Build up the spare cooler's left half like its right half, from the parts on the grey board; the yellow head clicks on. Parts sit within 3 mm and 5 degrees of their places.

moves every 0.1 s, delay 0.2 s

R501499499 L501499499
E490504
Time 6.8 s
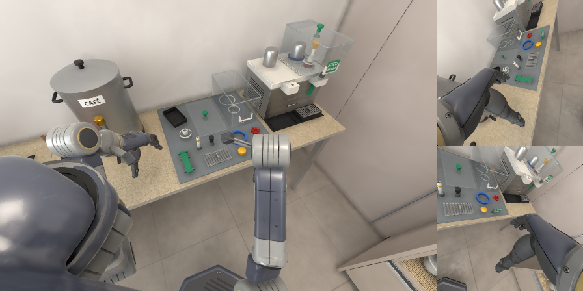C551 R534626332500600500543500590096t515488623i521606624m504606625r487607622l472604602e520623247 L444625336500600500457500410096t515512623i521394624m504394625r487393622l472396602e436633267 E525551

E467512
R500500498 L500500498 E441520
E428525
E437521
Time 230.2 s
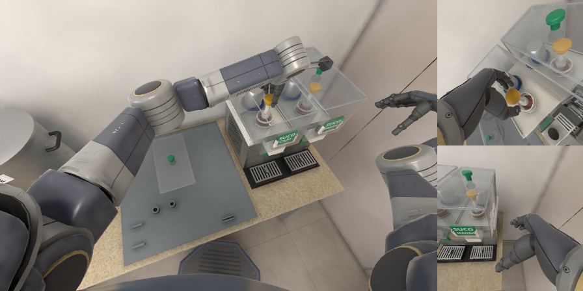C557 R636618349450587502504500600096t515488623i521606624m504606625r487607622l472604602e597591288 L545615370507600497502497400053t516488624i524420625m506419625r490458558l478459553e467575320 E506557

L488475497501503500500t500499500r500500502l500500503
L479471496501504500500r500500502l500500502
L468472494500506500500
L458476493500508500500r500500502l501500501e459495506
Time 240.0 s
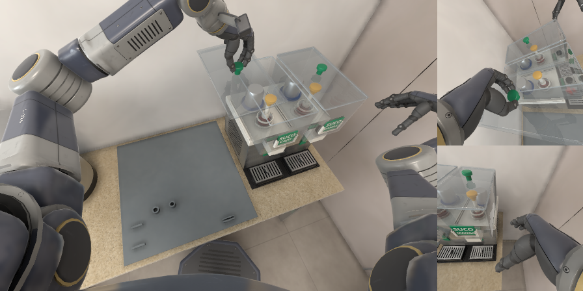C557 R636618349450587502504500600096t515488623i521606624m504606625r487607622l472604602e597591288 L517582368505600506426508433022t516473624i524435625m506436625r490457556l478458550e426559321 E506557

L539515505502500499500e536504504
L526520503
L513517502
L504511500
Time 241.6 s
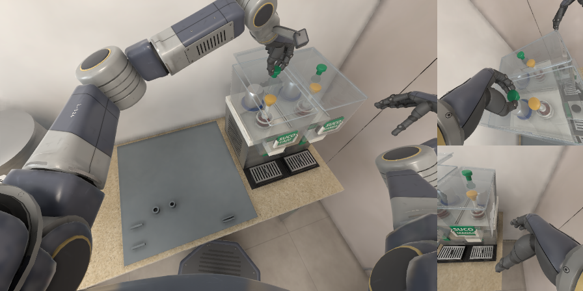C557 R636619349450587502504500600096t515488623i521606624m504606625r487607622l472604602e597591288 L543590374506599508425510434022t515473624i524435625m506435625r490457556l478458550e449561324 E506557

L498506497
L496505497
L496503497
L496501496
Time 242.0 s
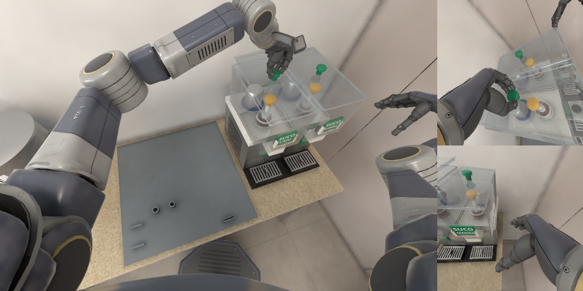C557 R636619349450587502504500600096t515488623i521606624m504606625r487607622l472604602e597591288 L544593374506599508425510434022t515473624i524435625m506435625r490457556l478458550e449563324 E506557

L497501495499500500500
L497502497498500500500
L499503499497501501500
L500503500496501502500
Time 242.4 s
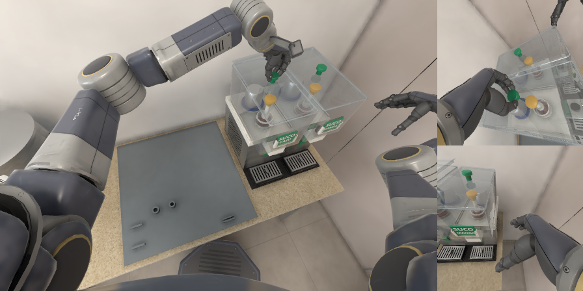C557 R636619349450587502504500600096t515488623i521606624m504606625r487607622l472604602e597591288 L543595373506599508425510434022t515473624i524435625m506436625r490457556l478458550e448564324 E506557

L500503500497500502500
L500502499498500502500
L500502499498500502500
L500501500499500502500
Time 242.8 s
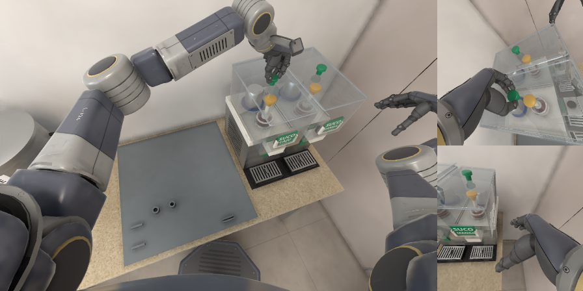C557 R636619349450587502504500600096t515488623i521606624m504606625r487607622l472604602e597591288 L543597373504600503425505434022t516473624i524435625m506436625r490457556l478458550e450564324 E506557

L500500500
L500500500
L499500500499500500500
hold
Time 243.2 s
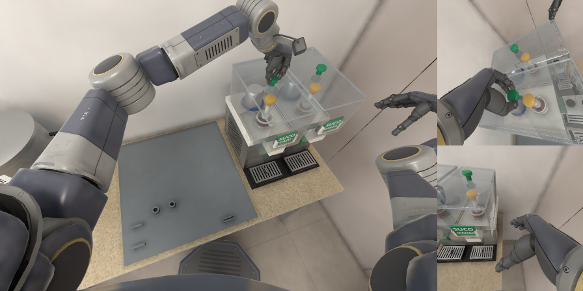C557 R636619349450587502504500600096t515488623i521606624m504606625r487607622l472604602e597591288 L544598374501600501425501434022t516473624i524435625m506436625r490457556l478458550e453563324 E506557

hold
hold
Lt501480494i498511497m500509497
L498500499501501500500t500493498i499504499m500503499
Lt500501500i500499500m500499500
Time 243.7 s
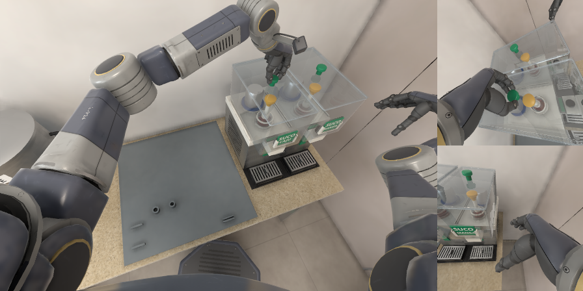C557 R636619349450587502504500600096t515488623i521606624m504606625r487607622l472604602e597591288 L544598374501600500425501434022t516473624i524435625m506436625r490457556l478458550e454563324 E506557

Lt500502500i500498500m500498500
Lt500503500i500497500m500497500
Lt500503500i500496500m500496500
L498499499t499511500i500489500m500489500r500500503l501502502
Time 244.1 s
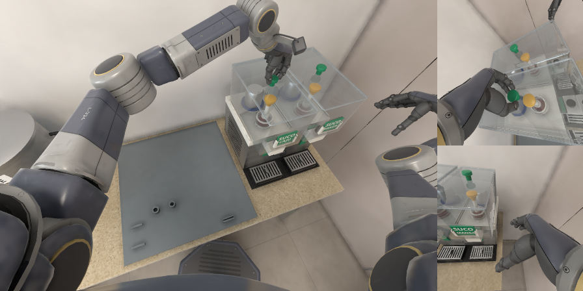C557 R636619349450587502504500600096t515488623i521606624m504606625r487607622l472604602e597591288 L544598374501600501424501434027t516476624i524433625m506434625r490457556l478458550e453564324 E506557

L499496498t499509500r500501504l501502505
L499493498t499506500r500502507l500501504
L498488497t500501500l500501506
L497483495m501499500r500500503e501488501
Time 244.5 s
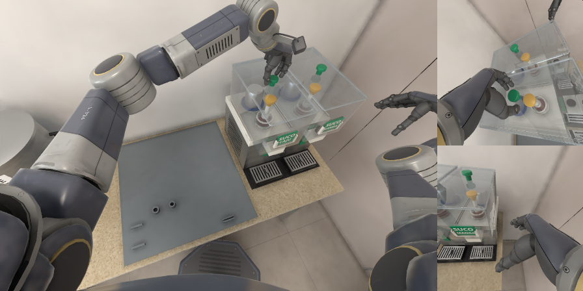C557 R636619349450587502504500600096t515488623i521606624m504606625r487607622l472604602e597591288 L544597374501600501424501434046t515485624i524423625m506423625r490458559l479460554e453563324 E506557

L493478487r500500502l501500504
L487475477r500500502
L482476465
L478479457r500501501
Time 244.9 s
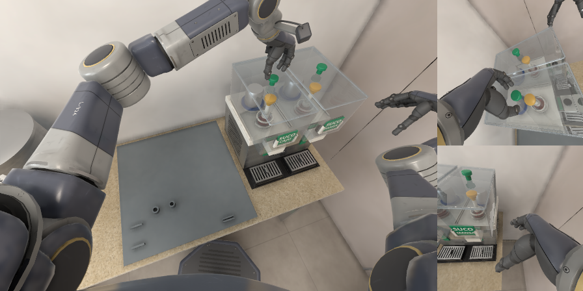C557 R636618349450587502504500600096t515488623i521606624m504606625r487607622l472604602e597591288 L542589370501600501424501435048t515485624i524422625m507422625r490459564l479461559e451559324 E506557

L477481455r500501501e474491498
L479483458499500500500e476491497
L484489468e486495498
L490493480e491496498
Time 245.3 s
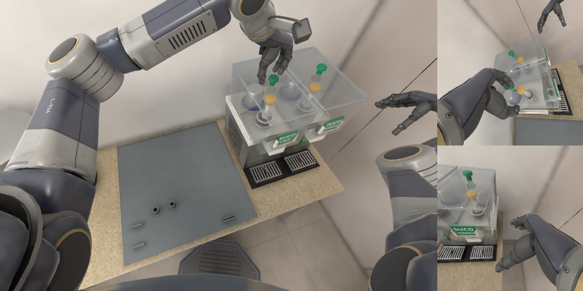C557 R636618349450587502504500600096t515488623i521606624m504606625r487607622l472604602e597591288 L533580353501600501425502434048t515485624i524422625m507422625r490460566l479461560e440556324 E506557

L495496490e496497499
Le500500500
hold
hold
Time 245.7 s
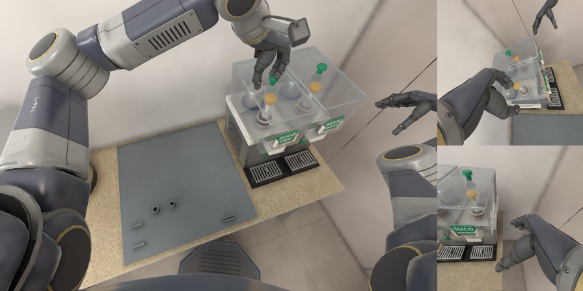C557 R636618349450587502504500600096t515488623i521606624m504606625r487607622l472604602e597591288 L529577346501600501425501434048t515485624i524422625m507422625r490460566l479461560e434553323 E506557

hold
hold
L498500498
hold
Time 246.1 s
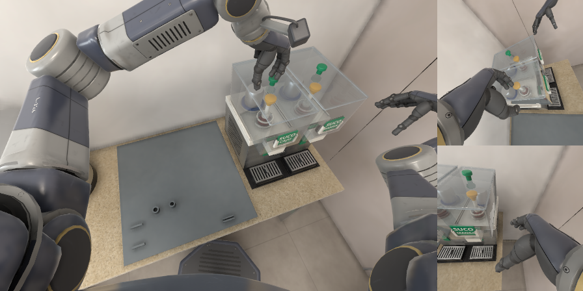C557 R636618349450587502504500600096t515488623i521606624m504606625r487607622l472604602e597591288 L529578346501600500424501434048t515485624i524422625m507422625r490460566l479461560e435553323 E506557

hold
L498499499
hold
hold
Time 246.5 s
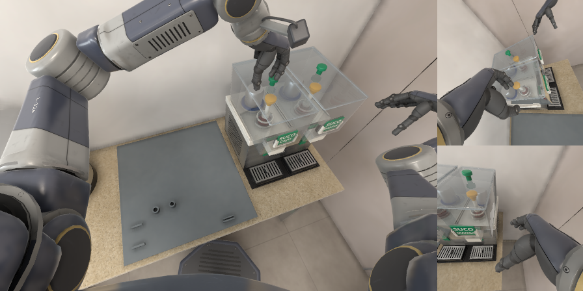C557 R636618349450587502504500600096t515488623i521606624m504606625r487607622l472604602e597591288 L529578346501600500424501434048t515485624i524422625m507422625r490460566l479461560e434553323 E506557

done
